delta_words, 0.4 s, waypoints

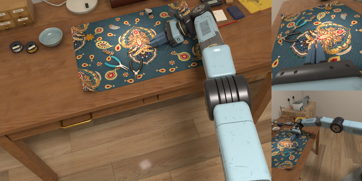R 7 853 813, -88 47 -8, -9 0 100, 7. Camera 873, -7 83 56, 100 8 0

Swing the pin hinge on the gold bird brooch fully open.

R down 9 near 1 open 2
